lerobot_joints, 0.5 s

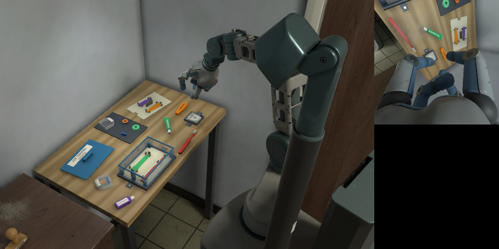R joints 72 -61 9 105 -7 41 49, 570 -214 973, 43 1 -90, 52 -82 24, 25, tips 0 -22 158, 43 0 158, 0 22 157, 24 0 99. Torso joints 529. Base. Camera -260 649 1827, 54 -54 -65, -70 -71 0
{"j1.pos": 72.0, "j2.pos": -61.1, "j3.pos": 9.0, "j4.pos": 105.3, "j5.pos": -6.8, "j6.pos": 40.7, "j7.pos": 49.4, "grip.pos": 16, "thumb_x.pos": 0.0, "thumb_y.pos": -22.1, "thumb_z.pos": 157.5, "index_x.pos": 43.5, "index_y.pos": 0.0, "index_z.pos": 157.7, "middle_x.pos": 0.0, "middle_y.pos": 22.1, "middle_z.pos": 157.4, "ring_x.pos": 23.5, "ring_y.pos": 0.0, "ring_z.pos": 99.0, "t1.pos": 529.4, "forward.pos": 0.0, "left.pos": 0.0, "turn_left.pos": 0.0}

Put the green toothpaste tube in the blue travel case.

{"j1.pos": 61.5, "j2.pos": -66.1, "j3.pos": 20.1, "j4.pos": 99.6, "j5.pos": 9.2, "j6.pos": 40.2, "j7.pos": 32.4, "grip.pos": 16, "thumb_x.pos": 0.0, "thumb_y.pos": -22.5, "thumb_z.pos": 157.9, "index_x.pos": 43.5, "index_y.pos": 0.0, "index_z.pos": 157.3, "middle_x.pos": 0.0, "middle_y.pos": 21.8, "middle_z.pos": 157.2, "ring_x.pos": 23.4, "ring_y.pos": 0.0, "ring_z.pos": 99.0, "t1.pos": 529.4, "forward.pos": 0.1, "left.pos": 0.0, "turn_left.pos": 0.0}
